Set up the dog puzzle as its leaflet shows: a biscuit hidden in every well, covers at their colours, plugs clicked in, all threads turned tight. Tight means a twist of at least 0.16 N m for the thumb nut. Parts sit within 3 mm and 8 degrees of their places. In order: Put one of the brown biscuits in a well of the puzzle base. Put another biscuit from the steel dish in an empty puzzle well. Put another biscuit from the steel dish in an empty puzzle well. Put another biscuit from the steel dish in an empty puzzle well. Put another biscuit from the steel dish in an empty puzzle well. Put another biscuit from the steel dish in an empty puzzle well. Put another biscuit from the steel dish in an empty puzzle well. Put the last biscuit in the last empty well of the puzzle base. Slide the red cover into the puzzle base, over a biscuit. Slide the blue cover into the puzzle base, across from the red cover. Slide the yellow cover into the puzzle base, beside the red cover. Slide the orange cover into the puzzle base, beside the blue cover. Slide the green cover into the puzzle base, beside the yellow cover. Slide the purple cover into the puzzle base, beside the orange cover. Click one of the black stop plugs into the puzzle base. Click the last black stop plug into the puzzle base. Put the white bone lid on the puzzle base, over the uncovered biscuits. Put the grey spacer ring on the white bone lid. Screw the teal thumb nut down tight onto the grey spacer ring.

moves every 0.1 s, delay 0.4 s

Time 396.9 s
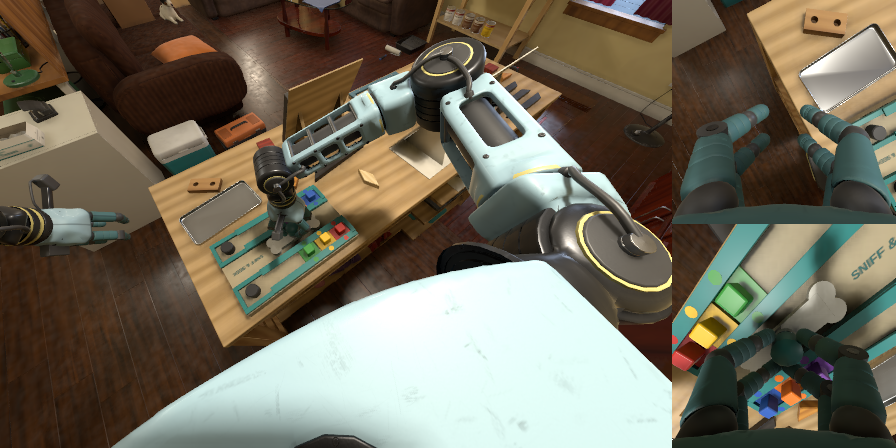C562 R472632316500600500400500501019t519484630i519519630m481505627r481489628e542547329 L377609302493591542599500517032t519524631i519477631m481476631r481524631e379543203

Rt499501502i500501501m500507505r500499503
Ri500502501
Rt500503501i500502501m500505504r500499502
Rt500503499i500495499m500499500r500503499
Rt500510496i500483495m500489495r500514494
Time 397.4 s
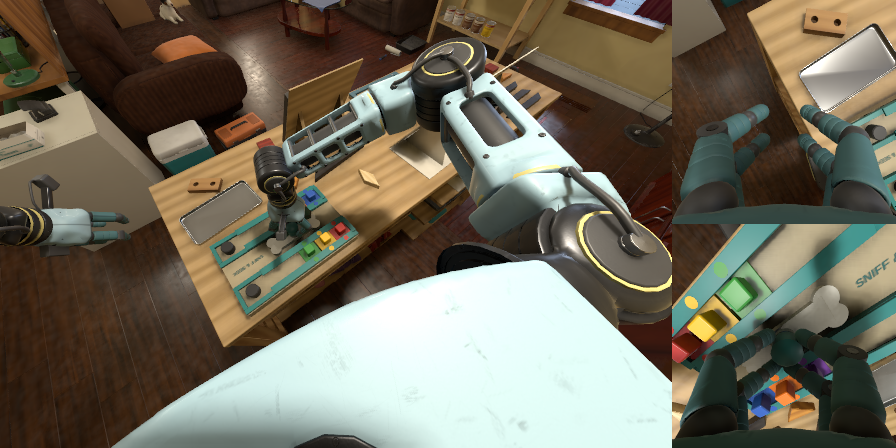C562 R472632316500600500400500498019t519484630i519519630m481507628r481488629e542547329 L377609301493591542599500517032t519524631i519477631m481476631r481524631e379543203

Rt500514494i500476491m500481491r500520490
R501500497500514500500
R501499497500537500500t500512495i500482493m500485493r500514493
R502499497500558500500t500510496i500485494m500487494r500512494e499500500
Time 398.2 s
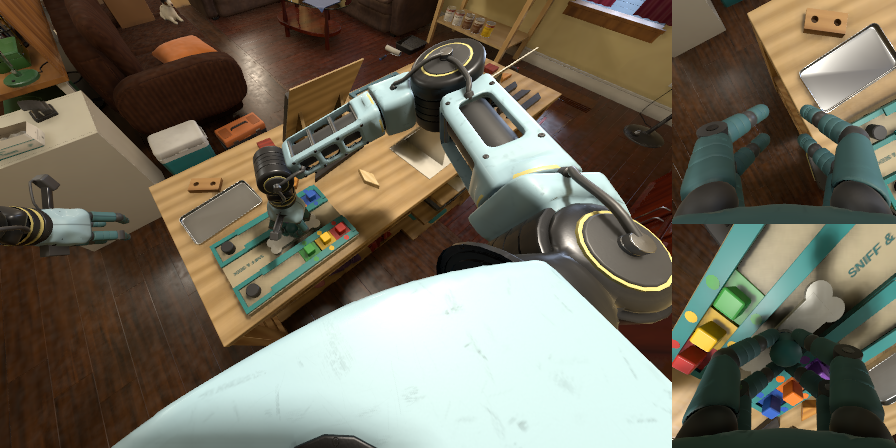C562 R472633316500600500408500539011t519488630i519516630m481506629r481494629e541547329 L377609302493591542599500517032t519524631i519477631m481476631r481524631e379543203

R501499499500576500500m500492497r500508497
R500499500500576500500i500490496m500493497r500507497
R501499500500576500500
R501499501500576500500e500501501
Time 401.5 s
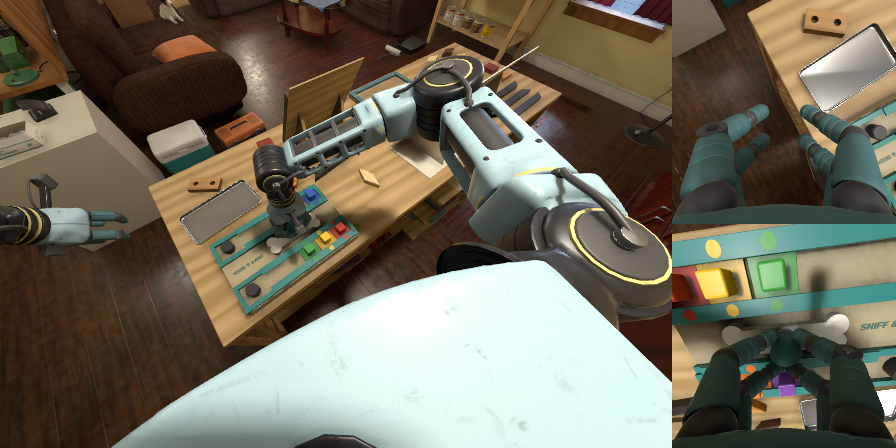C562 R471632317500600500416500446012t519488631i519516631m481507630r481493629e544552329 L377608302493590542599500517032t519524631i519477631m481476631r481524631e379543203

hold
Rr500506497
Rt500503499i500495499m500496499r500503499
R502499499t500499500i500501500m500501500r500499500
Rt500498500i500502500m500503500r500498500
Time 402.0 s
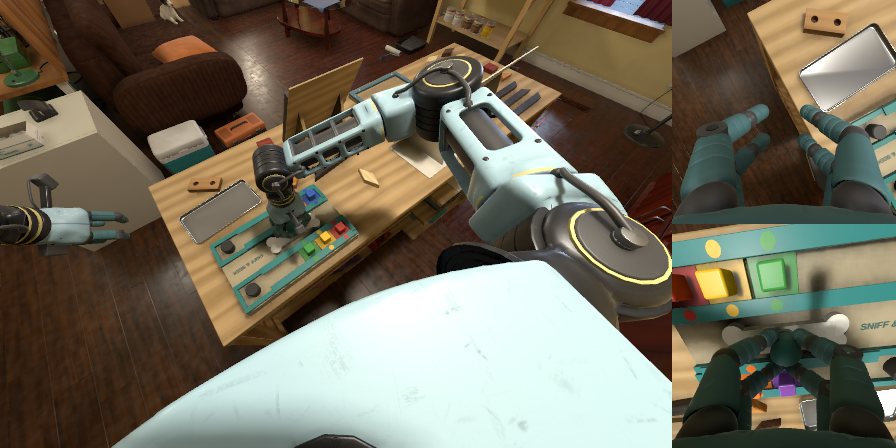C562 R471632317500600500416500446012t519488631i519516631m481507629r481493629e543552329 L377608302493590542599500517032t519524631i519477631m481476631r481524631e379543204

Rt500496500i500504500m500504500r500496500
Rt500493500i500507500m500512501r500489501
Rt500493500i500508500m500515501r500488501
Rt499496500m500515501r500491501
Ri500499500m500509501
R501500499500484500500i500496500m500501501
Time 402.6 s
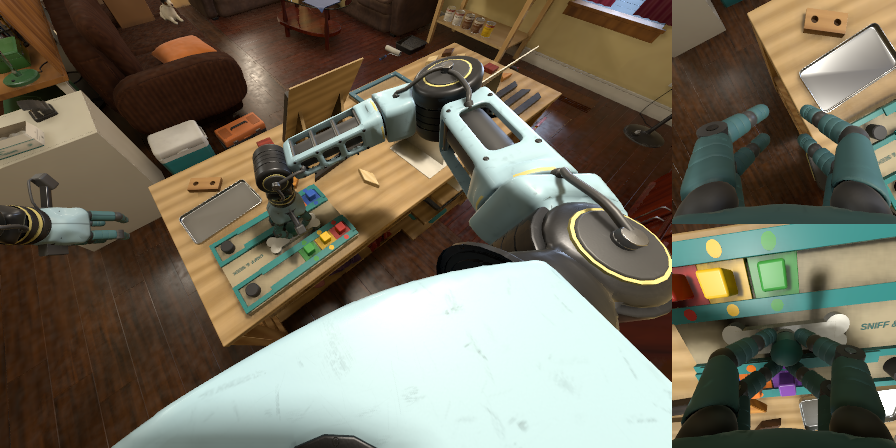C562 R471632317500600500416500446022t519483631i519521631m481511630r481488630e543552329 L377608302493591542599500517032t519524631i519477631m481476631r481524631e379543203

R502499498500460500500m500498500
R503499497500439500500m500497500
R503499497500429500500
R502499498500425500500
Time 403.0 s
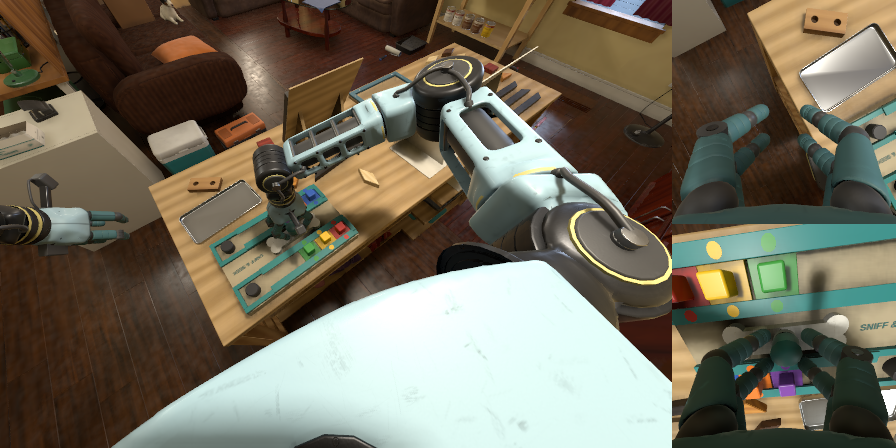C562 R471632317500600500418500443028t518479631i519524631m481524631r481480630e543552329 L377608302493590542599500517032t519524631i519477631m481476631r481524631e379543204

R501499499501424500500e497494500
R501500499501424500500
R501500499501424500500
R501500499500425500500
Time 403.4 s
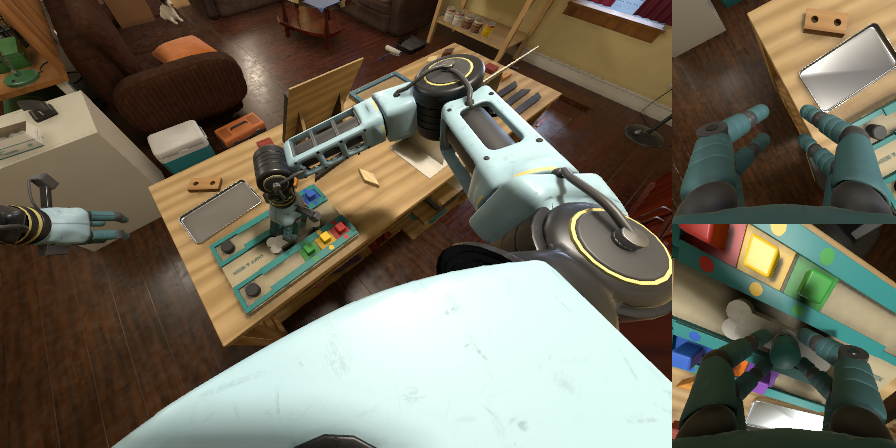C562 R472632316500600500478500402026t518479631i519521631m481521631r481480631e543551329 L377608302493591542599500517032t519524631i519477631m481476631r481524631e379543203

R502499499500425500500
R502499499500425500500
R502499499500424501500e498494500
R501500499500424501500
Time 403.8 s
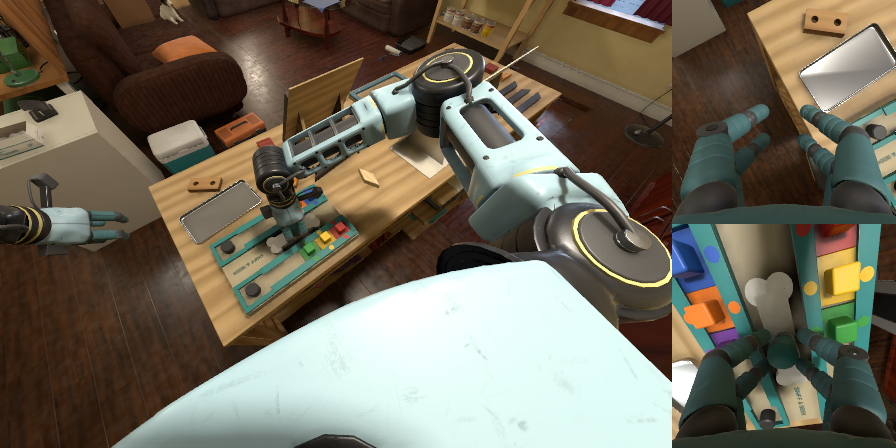C562 R472632316500600500562500421026t518479631i519521631m481521631r481480631e543550329 L377608302493591542599500517032t519524631i519477631m481476631r481524631e379543203

R501499500501424501500
R501499500501424500500
R502499500501424500500
R502500499500424500500
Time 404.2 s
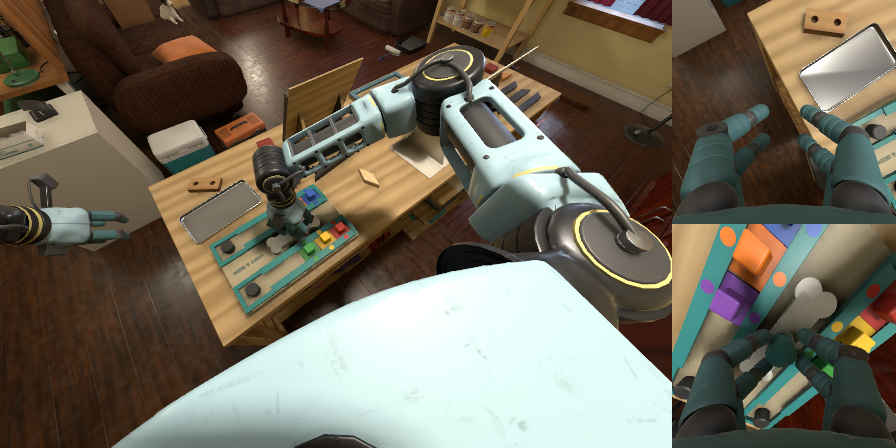C562 R472632316500600499600500497026t518479631i519521631m481521631r481480631e542548329 L377608302493591542599500517032t519524631i519477631m481476631r481524631e379543203

R501500499500424500500
R501500499500425500500
R501499499500425500500e498497501
R501499499500424500500
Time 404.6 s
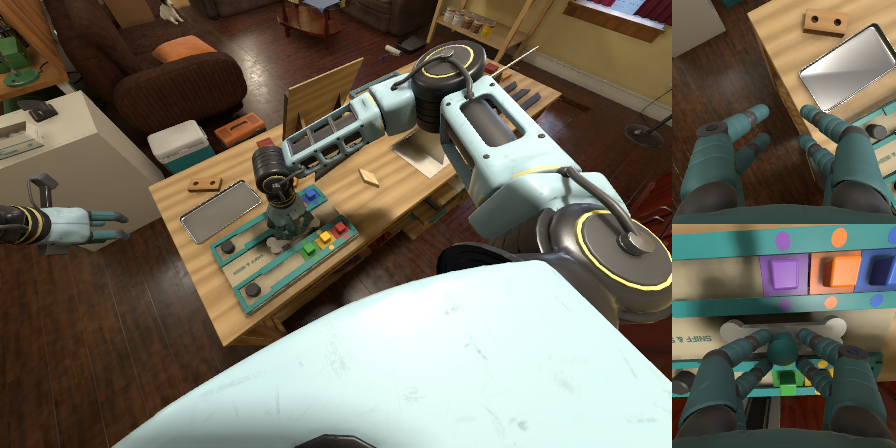C562 R472632316500600500566500575026t518479631i519521631m481521631r481480631e542548329 L377608302493590542599500517032t519524631i519477631m481476631r481524631e379543203

R501499499500424500500
R502500499500424500500
R502500500500424500500e500498500
R502500500500424500500
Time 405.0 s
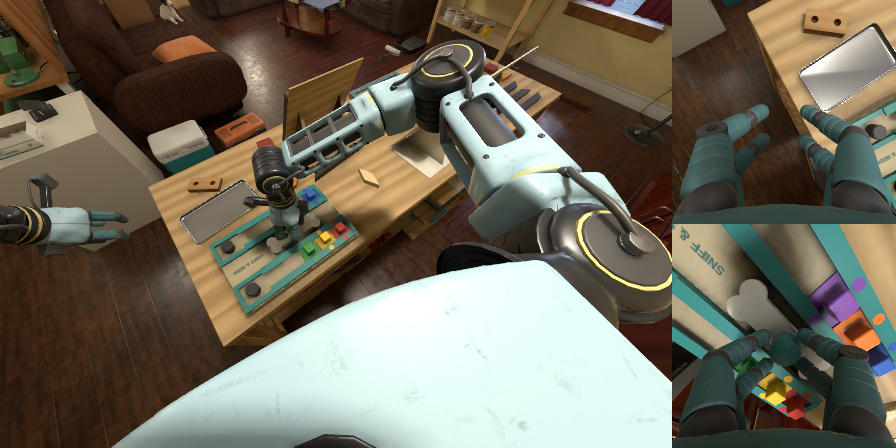C562 R472632316500600500484500599026t518479631i519521631m481521631r481480631e541547329 L377608302493590542599500517032t519524631i519477631m481476631r481524631e379543203

R501499500500425500500
R501499499500440500500
R501499499500463500500
hold
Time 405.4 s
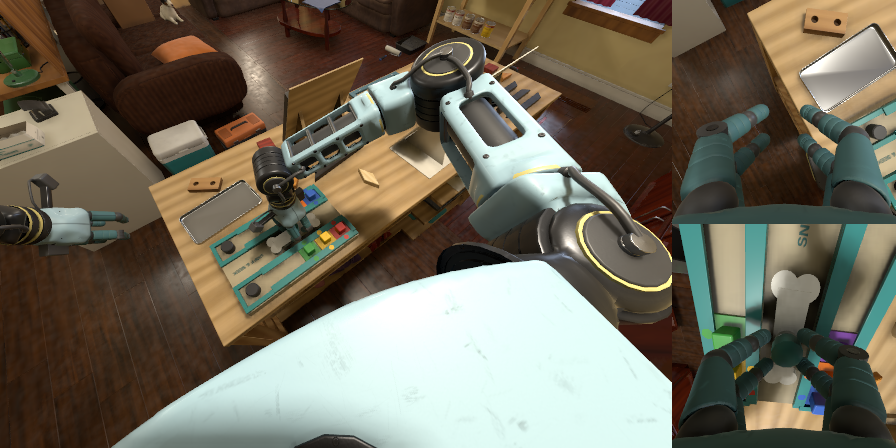C562 R472632316500600500414500550026t518479631i519521631m481521631r481480631e541547329 L377608302493590542599500517032t519524631i519477631m481476631r481524631e379543203

hold
hold
hold
Rt500504500i500495500m500495500r500504500
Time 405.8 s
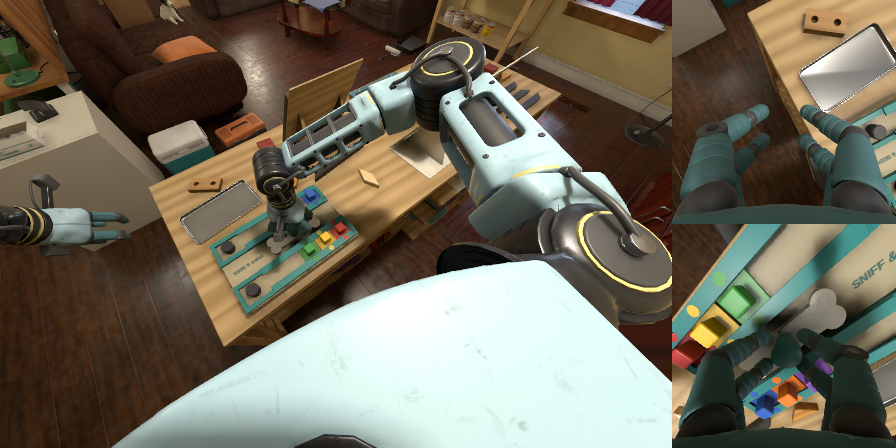C562 R472632316500600500400500499026t518479631i519521631m481521631r481480631e541547329 L377609302493591542599500517032t519524631i519477631m481476631r481524631e379543204

hold
Rt500504500i500495500m500495500
Rt500504500i500495500m500501500r500504500
Rt500504500i500496500m500501500
Ri500497500r500504501
Rt500502499i500494498m500492498r500504499
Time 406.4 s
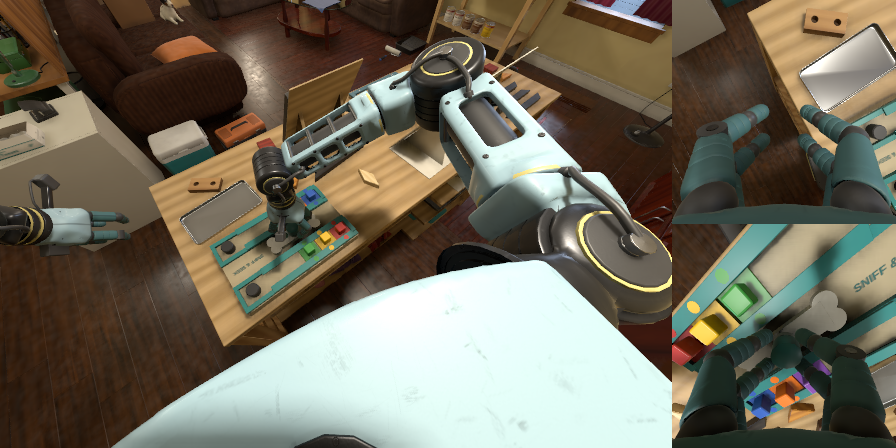C562 R472632316500600500400500499019t518482631i519518631m481518631r481483631e541547329 L377609302493591542599500517032t519524631i519477631m481476631r481524631e379543204

Rt500509496i500483493m500481493r500515494
Rt500515492i500474485m500471486r500524486
Rt500513493i500475486m500472486r500524486
R502499500500506501500t500506497i500487493m500479490r500519490
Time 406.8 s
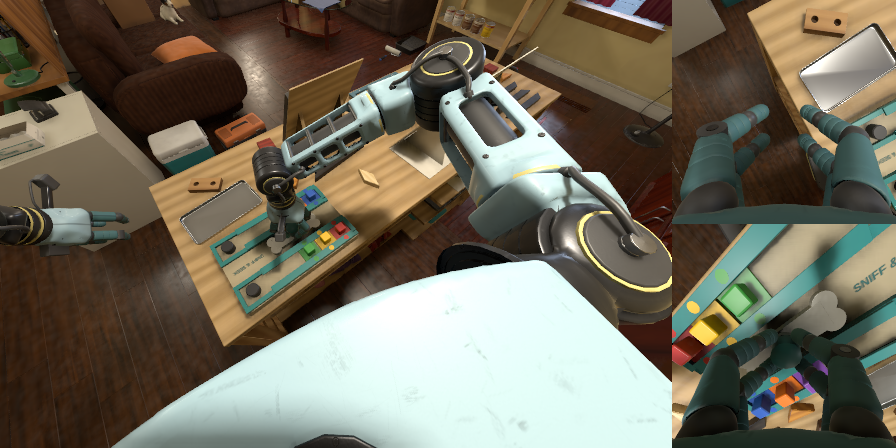C562 R472632316500600500400500499011t518487631i519514631m481518631r481486631e541547329 L377609302493590542599500517032t519524631i519477631m481476631r481524631e379543204

R502499500500527501500i500487493m500479489e499498500 Le500501502
R502499500500550500500t500507497i500485492m500477488r500521489
R502499500499566500500m500476488
R503499500499573500500r500522488
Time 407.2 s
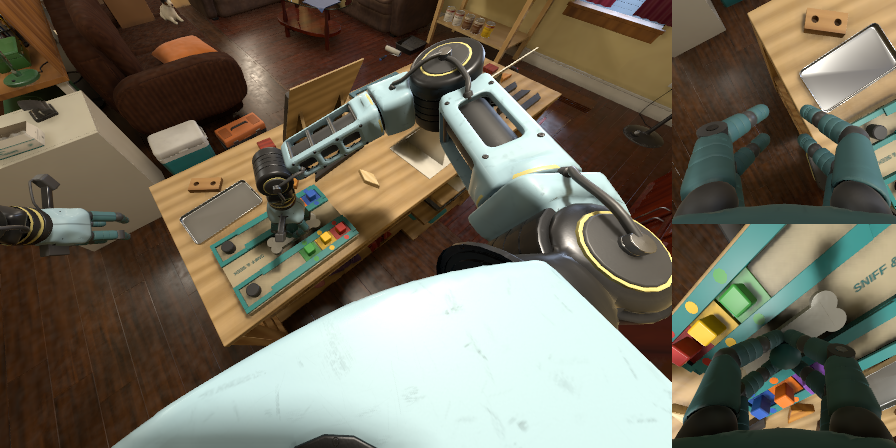C562 R472632316500600500400500500000t519493627i519507628m481514630r481488630e541547329 L377609302493591542599500517032t519524631i519477631m481476631r481524631e379543203

R503499500499576501500
R504499500500577500500e501502501
R504499500500577500500i500486493m500477488r500521489e501500500
R504499500500577500500t500506497e501500500
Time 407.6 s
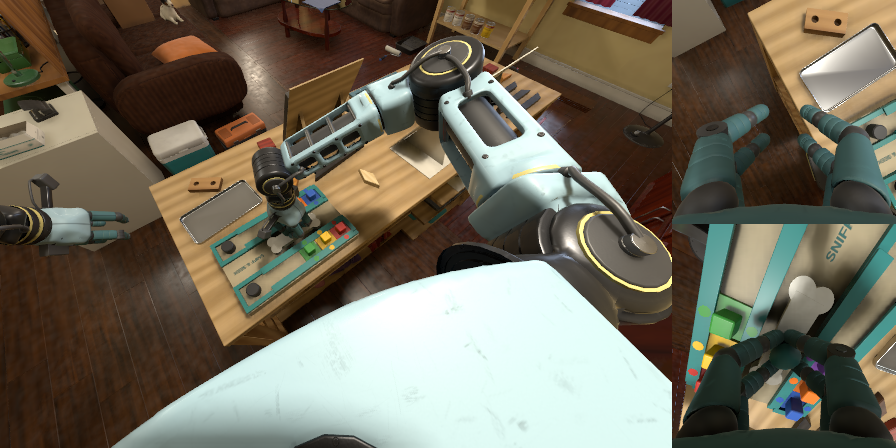C562 R472632316500600500420500560000t519493628i519507628m481514630r481488630e541547329 L377608302493591542599500517032t519524631i519477631m481476631r481524631e379543204

R505499499500577501500r500520489e501501501
R505499499500577501500
R505499499500576500500i500487493m500478489
R505499498499576500500r500521489
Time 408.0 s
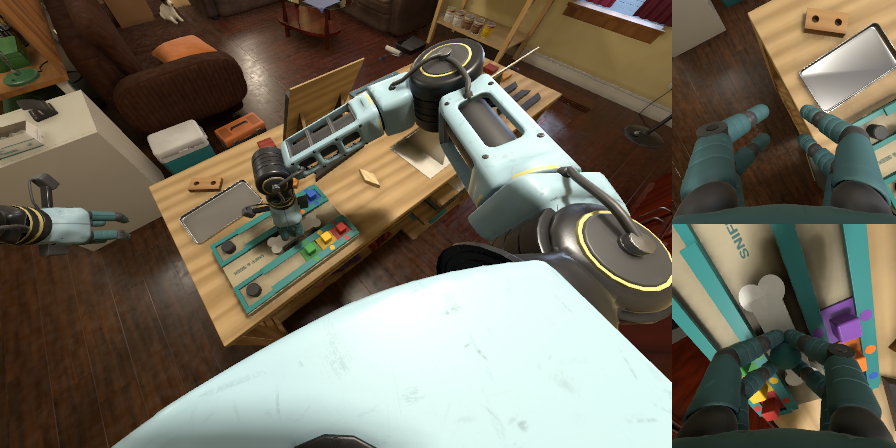C562 R472632316500600500495500600000t519493628i519507628m481514630r481488630e542547329 L378608302493591542599500517032t519524631i519477631m481476631r481524631e379543203

R505499497500576500500t499507497i500487493r500522488
R505499497500577500500i500486493m500478489r500523488
R505499497500577500500m500478488e500501500
R505499496500577500500r500521489
